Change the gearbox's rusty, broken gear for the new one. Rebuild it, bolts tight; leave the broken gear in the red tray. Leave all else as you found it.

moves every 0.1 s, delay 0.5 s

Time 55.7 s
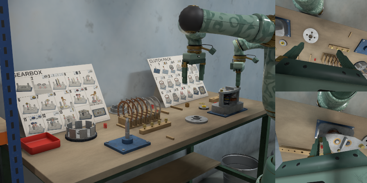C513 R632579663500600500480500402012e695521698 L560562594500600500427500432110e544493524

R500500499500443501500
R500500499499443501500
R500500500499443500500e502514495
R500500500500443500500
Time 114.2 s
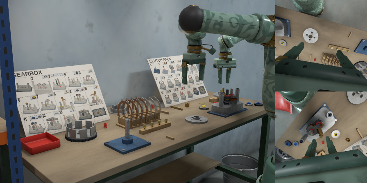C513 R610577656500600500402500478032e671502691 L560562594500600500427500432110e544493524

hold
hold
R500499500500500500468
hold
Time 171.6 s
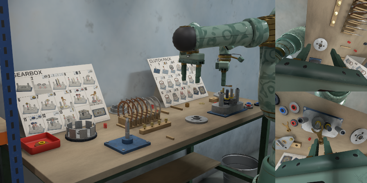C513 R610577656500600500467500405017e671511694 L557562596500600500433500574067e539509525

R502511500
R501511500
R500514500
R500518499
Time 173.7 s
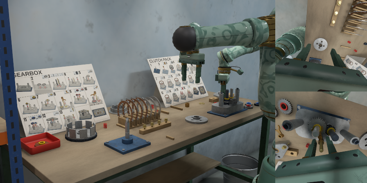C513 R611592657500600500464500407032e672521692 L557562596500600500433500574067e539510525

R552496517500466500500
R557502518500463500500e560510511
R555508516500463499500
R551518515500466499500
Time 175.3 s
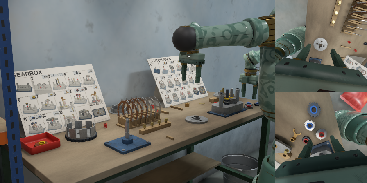C513 R650598669500600500553500415060e715526697 L557562596500600500433500574067e539510525

R501524498
R501520499
R501514500
R501507500
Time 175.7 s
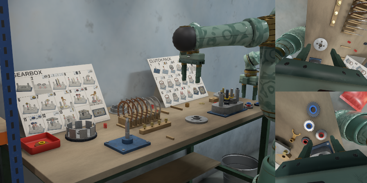C513 R650603669500600500553500415060e714528697 L557562596500600500433500574067e539510525

hold
hold
R500500499500500500460
R500500500500500500460
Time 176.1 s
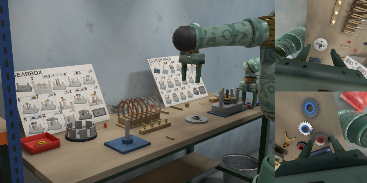C513 R651611669500600500553500415060e714532695 L557562596500600500433500574067e539510525

R500500500500500500460
R500499500500500500490
R500499500500500500490
R500499500500500500490
hold
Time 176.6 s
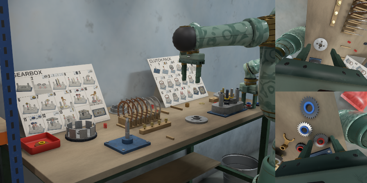C513 R650611669500600500553500415045e714532695 L557562596500600500433500574067e539510525

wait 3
R500486500
R500471500
R499457499
R497450498
R490448495
R482452491
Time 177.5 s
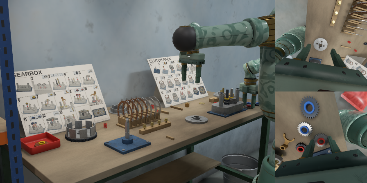C513 R650609669500600500553500415045e714531695 L557562596500600500433500574067e539510525

R469461484
R459471479
R452484475
R452494475
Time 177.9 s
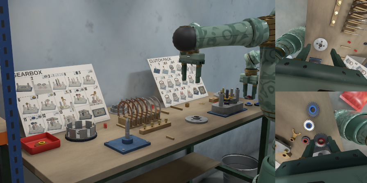C513 R650592669500600501553501415045e713522698 L557562596500600500433500574067e539510525

R461499479
R473500485499500501500
R486499492
hold
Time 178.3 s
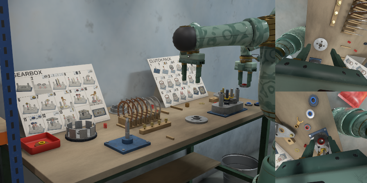C513 R636577661501600501553500415045e693515699 L557562596500600500433500574067e539510525

hold
R501500500
hold
hold
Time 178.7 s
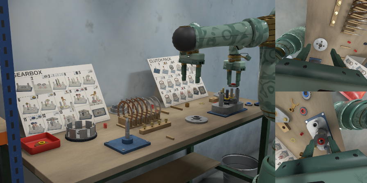C513 R621577653501600500553500415045e678515696 L557562596500600500433500574067e539510525

R501505500
R501511500
R501514500
R501514500
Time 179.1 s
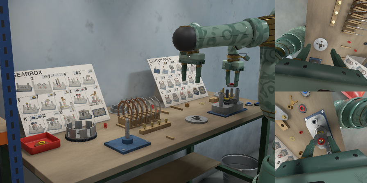C513 R620577653500600500553500415045e679516696 L557562596500600500433500574067e539510525

R501519500
R500523499
R500521499
R501514500
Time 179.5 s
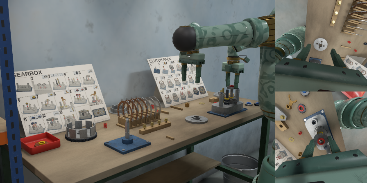C513 R621581653501600500553499415045e679518695 L557562596500600500433500574067e539510525

R501506500
hold
hold
hold
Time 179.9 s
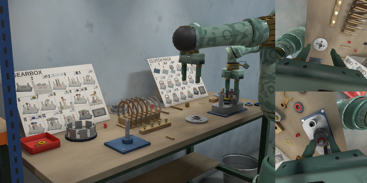C513 R620590653501600500553499415045e679524694 L557562596500600500433500574067e539510525

R501502500500500500515
hold
hold
R500499499
R500492499
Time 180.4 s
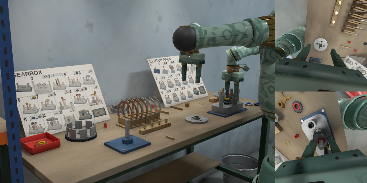C513 R621591653500600500553500415045e680525694 L557562596500600500433500574067e539510525

R500480500
R503470505500499500500
R507465513500495500500
R515472526500490500490
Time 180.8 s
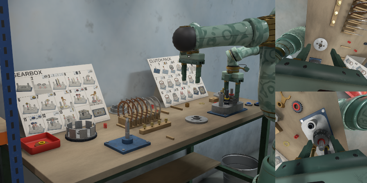C513 R621592653500600500553500415060e680526694 L557562596500600500433500574067e539510525

R524487541500484500500
R529504548500481500500e549508507
R529517548500482500500
R524528540501485499500
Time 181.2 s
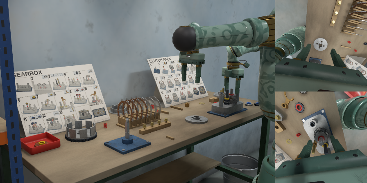C513 R621582655500600500554500416060e682518696 L557562596500600500433500574067e539510525

R517538529501489500500
R510539517501493500500
R505532507
R502521502501499500500
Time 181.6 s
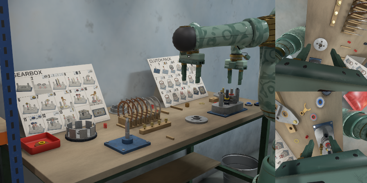C513 R632580674500600499574500433050e700519700 L558562596500600500433500574067e539510525

hold
R500502499
hold
hold
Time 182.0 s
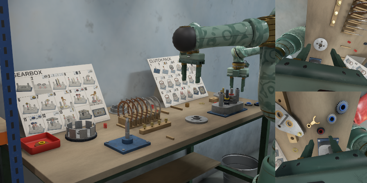C513 R637595683500600500582500442050e707527698 L557562596500600500433500574067e539510525

R500499500
hold
R500499500
hold
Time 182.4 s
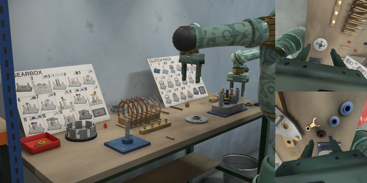C513 R637598683500600501582500442050e707528697 L557562596500600500433500574067e539510525

hold
R500508499
R501518499
R501524499
R501524499
R501520499
R501514499
R500507500
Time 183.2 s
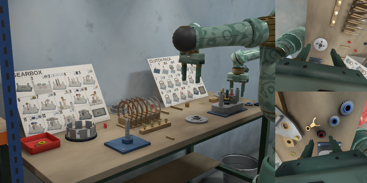C513 R637600683500600500582500442050e707530697 L557562596500600500433500574067e539510525

hold
hold
R501500499500500500460
R501500500500500500460
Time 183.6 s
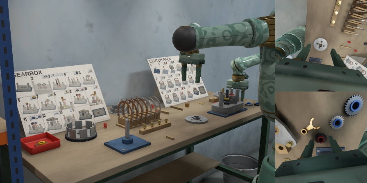C513 R638610683500600501582500442050e706535695 L557562596500600500433500574067e539510525

R500500500500500500465
R500499500
hold
hold
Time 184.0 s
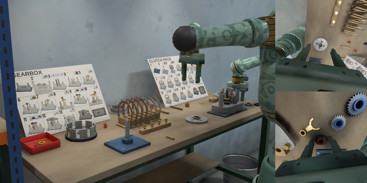C513 R637611683500600501582500442048e706535695 L557562596500600500433500574067e539510525

R500486500
R500472500
R499459499
R499451498
R495449493
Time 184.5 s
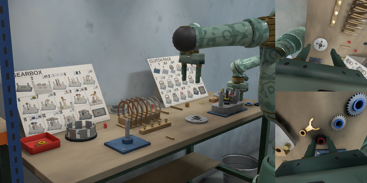C513 R638611683500600500582500442035e706535695 L557562596500600500433500574067e539510525

R490452485
R481460473
R475470464
R470482457
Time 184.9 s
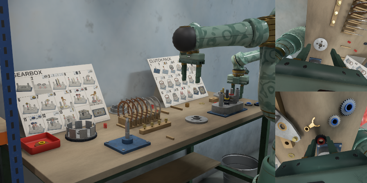C513 R637592682500600501582501442035e707527698 L557562596500600500433500574067e539510525

R468492454499500500500
R469498453
R470499455
R476500464
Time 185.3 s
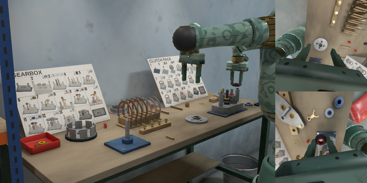C513 R629577670500600501582500442035e697519699 L557562596500600500433500574067e539510525

R483500475
R492500488
R498499496
hold
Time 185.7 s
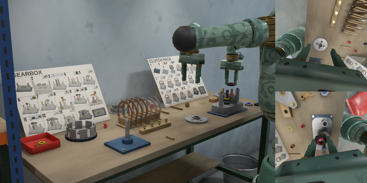C513 R616577650501600501582500442035e676517695 L557562596500600500433500574067e539510525

hold
R500506501
R500512501
R500514500
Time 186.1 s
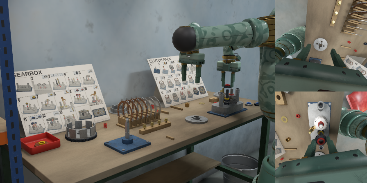C513 R613577646500600500582500442035e669517691 L557562596500600500433500574067e539510525

R500514499
R501519499
R501523500
R500520500e504518496
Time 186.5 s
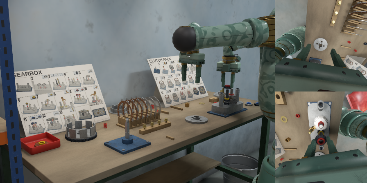C513 R613580646500600500582500442035e669519691 L557562596500600500433500574067e539510525

R500514500
R501507499
hold
hold
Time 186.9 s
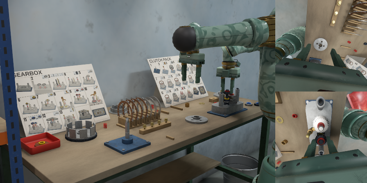C513 R613587646501600500582500442035e670525690 L557562596500600500433500574067e539510525

R501501500499500500515
hold
hold
hold
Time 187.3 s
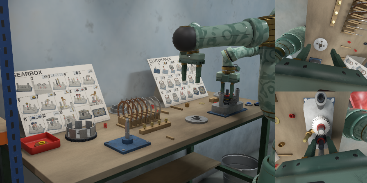C513 R613591646500600501582500442035e670528689 L557562596500600500433500574067e539510525

R500497500
R500487500
R500476501
R503467507500504500500
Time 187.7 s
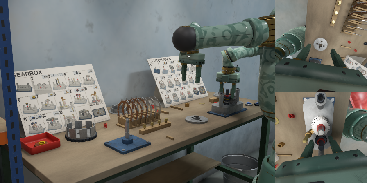C513 R613591646500600500582500442050e671529689 L557562596500600500433500574067e539510525

R507465516500511499482
R514477532500522499500
R521492546500532499500
R525500553500537499500
R525501553501538499500
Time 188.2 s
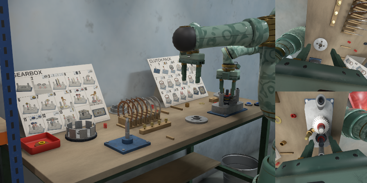C513 R613585646500600500581500442050e671522691 L557562596500600500433500574067e539510525

R524502553501538499500
R523504552500538499500
R522513549500535499500
R520523543501531500500
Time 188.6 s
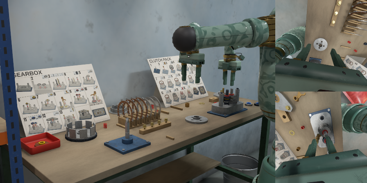C513 R620577664500600499549500413032e685515698 L557562596500600500433500574067e539510525

R515534532501523500500
R510539521501515500500
R505535510500507500500
R502526503500502500500
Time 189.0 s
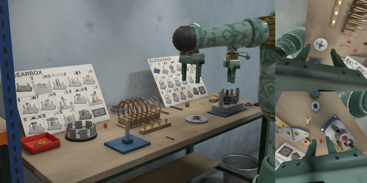C513 R630579687500600499496499400032e700513701 L557562596500600500433500574067e539510525

R501514499
R500504499501500500500
hold
hold
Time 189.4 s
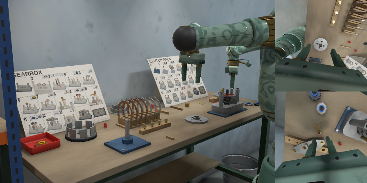C513 R634593697500600499471500404032e704520699 L557562596500600500433500574067e539510525

R500509499500499500500
R500519499
R500524500500499500500
R499524500
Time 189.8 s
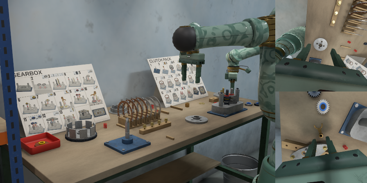C513 R635598697500600500471500404032e704522699 L557562596500600500433500574067e539510525

R500520499500499501500
R501514499
hold
R500501500
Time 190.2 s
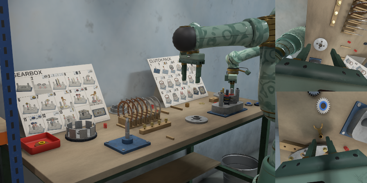C513 R634604697501600500472500404032e703525698 L557562596500600500433500574067e539510525

R500500500
R500500500500500500468
hold
hold
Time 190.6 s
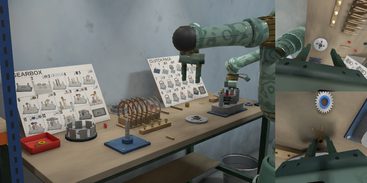C513 R634611697500600500473500404032e702529697 L557562596500600500433500574067e539510525

hold
hold
hold
R500485500
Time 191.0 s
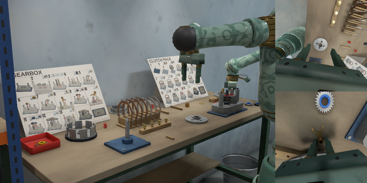C513 R634611697500600500473500404017e702529697 L557562596500600500433500574067e539510525

R500470500
R500457500
R498450497500502499500
R494448491500508499500
R489451482500514499500
R482460469499522499500
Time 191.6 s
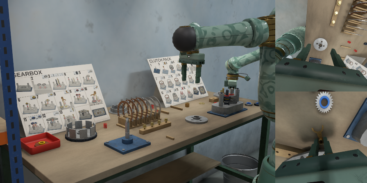C513 R634603697500600500473500404017e703526698 L557562596500600500433500574067e539510525

R475471459499530499500
R471484453500535500500
R470494450500537500500
R470499449499538500500
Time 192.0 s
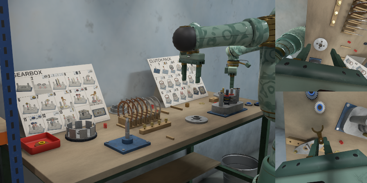C513 R631582692500600500459500409017e703515700 L557562596500600500433500574067e539510525

R472500451499537500500
R477500461499529500500
R484499472500520500500
R492499485500511500500
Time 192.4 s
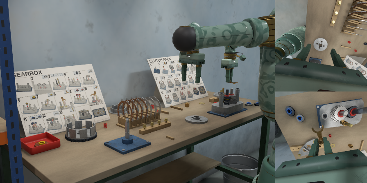C513 R619577672500600500419500441017e687509699 L557562596500600500433500574067e539510525

hold
hold
hold
R500505501
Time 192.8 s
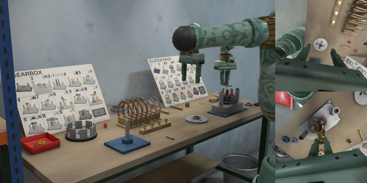C513 R610577657501600500403501476017e671505694 L557562596500600500433500574067e539510525

R500510503
R501512502
R501512501
R500515500500500501500
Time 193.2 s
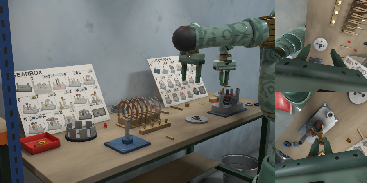C513 R610577656500600500403500477017e670505693 L557562596500600500433500574067e539510525

R500518499
R500516499
R501511499
R501505500
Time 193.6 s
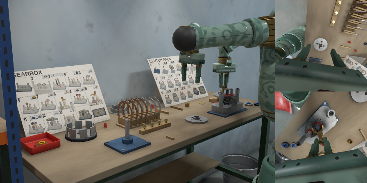C513 R610582657500600500403500477017e670508693 L557562596500600500433500574067e539510525

hold
hold
R500500500500500500515
hold
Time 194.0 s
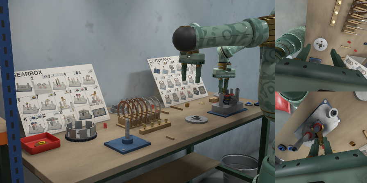C513 R610588657500600500403500477017e670513693 L557562596500600500433500574067e539510525

hold
hold
R500497499
R500487500
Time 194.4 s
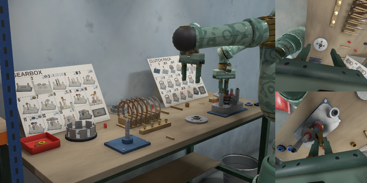C513 R610589657500600500403500477032e670513693 L557562596500600500433500574067e539510525

R502476501500498500500
R511471506500487500500
R522474512500474500521
R533484519500461500500
R540494523500453500500e548508514
